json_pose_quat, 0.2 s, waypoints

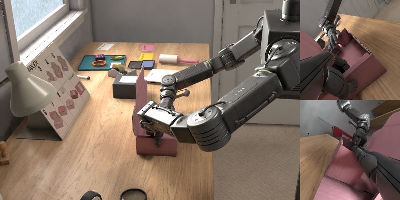R 458 -111 763, -16 50 -85, 16 86 48, 24, tips 43 88 62, 22 120 82, 4 129 86, -14 121 82, -34 106 68. L 465 98 799, 3 -5 -100, -5 100 -6, 6, tips 13 -30 102, 19 -49 104, 5 -49 103, -8 -36 45, -19 -35 43. Base. Camera 227 1391 1590, 18 -89 -43, -98 -19 -2
{"right": {"position": [0.458, -0.111, 0.763], "rotation": [0.098, -0.058, -0.960, -0.255], "gripper": 0.024, "thumb": [0.043, 0.088, 0.062], "index": [0.022, 0.120, 0.082], "middle": [0.004, 0.129, 0.086], "ring": [-0.014, 0.121, 0.082], "little": [-0.034, 0.106, 0.068]}, "left": {"position": [0.465, 0.098, 0.799], "rotation": [0.012, -0.028, 0.999, -0.027], "gripper": 0.006, "thumb": [0.013, -0.030, 0.102], "index": [0.019, -0.049, 0.104], "middle": [0.005, -0.049, 0.103], "ring": [-0.008, -0.036, 0.045], "little": [-0.019, -0.035, 0.043]}, "base": [0.000, 0.000, 0.000]}

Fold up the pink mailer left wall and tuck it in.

{"right": {"position": [0.458, -0.111, 0.756], "rotation": [0.102, -0.058, -0.960, -0.253], "gripper": 0.026, "thumb": [0.043, 0.086, 0.065], "middle": [0.004, 0.128, 0.085], "little": [-0.035, 0.109, 0.061]}, "left": {"position": [0.464, 0.099, 0.785], "rotation": [-0.001, -0.029, 0.999, -0.026], "gripper": 0.000, "thumb": [0.014, -0.041, 0.099], "index": [0.018, -0.045, 0.102], "middle": [0.005, -0.045, 0.102], "ring": [-0.008, -0.035, 0.048], "little": [-0.018, -0.035, 0.043]}}
